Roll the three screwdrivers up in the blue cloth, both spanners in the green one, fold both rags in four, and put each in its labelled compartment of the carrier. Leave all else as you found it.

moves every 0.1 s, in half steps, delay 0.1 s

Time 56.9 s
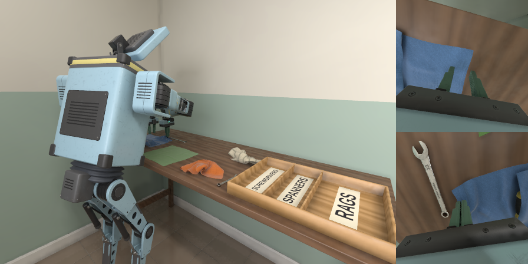C513 R443596611503600504435505424001e480535542 L405600648501600501565499576036e350518598

L502516501498500501500
L502514501
L500512500
L500510500
L500508500
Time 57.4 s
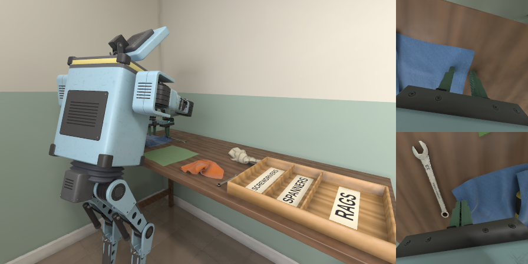C513 R443596611503600504435505424001e480535542 L405603648500600500565500576036e353522597

L502506501
hold
hold
L500504500500500500494
hold
hold
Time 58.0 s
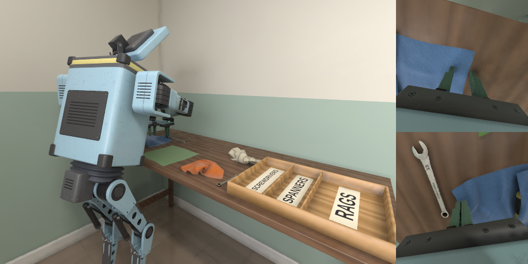C513 R443596610503600504435505424001e480535542 L405604648500600500565500576035e354522597

hold
L501504498500500500494
L499504498
L497504497500500500494
hold
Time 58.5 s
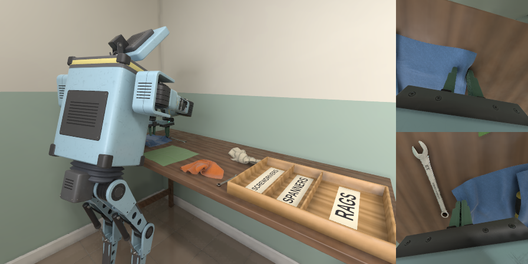C513 R443596610503600504435505424001e480535542 L405604648500600500565501576024e354522597

L497504497500500500494
L495504495
L495504495500500500497
hold
L497504497500500500497
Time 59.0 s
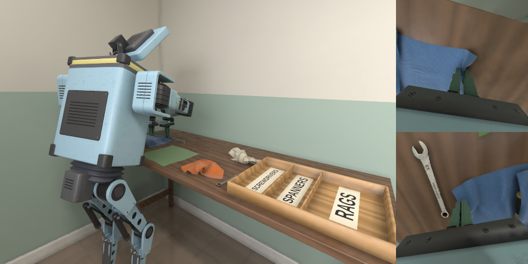C513 R443596611503600504435505424001e480535542 L404604646500600500565501576009e352522597

hold
hold
L498504499
L496504499500500500497
hold
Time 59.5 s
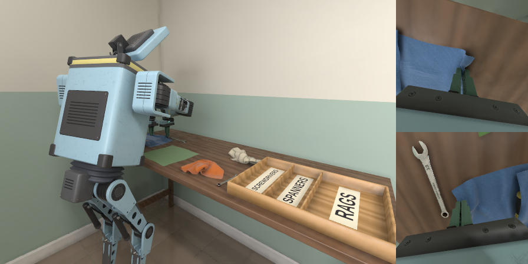C513 R443596611503600504435505424001e480535542 L404604646500600500565500576002e351521597

L498504499
hold
L498504499500500500497
hold
hold
R498494499 L497488497501500498500
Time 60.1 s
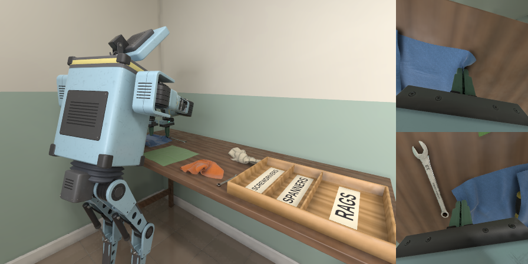C513 R443596611503600504435505424001e480535542 L404604646500600500565500576002e350521598

R496488499 L495470495503500497500e476466504
R493480496502500499500 L492454492505500495500
R492476492 L489450487505500495500
R490470489503500497500 L486450484505500495500
R487462486503500497500 L484446481505500495500
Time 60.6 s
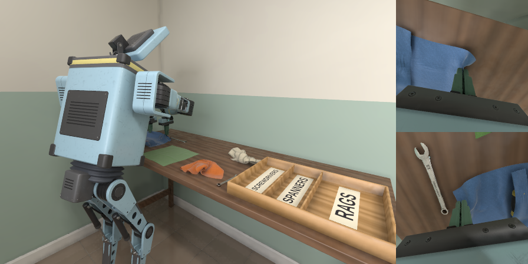C513 R441592610504600505435506424001e481534542 L402595644503600503565495576002e343513598

R481452478503502497500 L477444475505500495500
R477446471503502497500 L473442470505500495500e444450492
R471446468505500495500e512472501 L470446465505500495500
R470452465505498495500e508472502 L468452463505500495500
R467456460505500495500 L465458460505500495500
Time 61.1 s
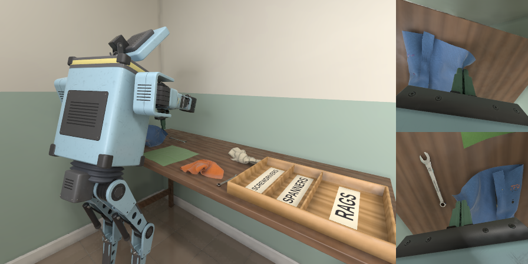C513 R436579603508599509435512425001e485528542 L395580637508599509565488575002e327500596

R462462457505500495500 L462464457506500493500
R457464451506500493500 L459466452506500493500
R454468447506500493500 L456470447506500493500e421502471
R452476446508500494500 L454476447508500494500e417514468
R452484448508500494500e479476509 L454484449508500494500e423510463
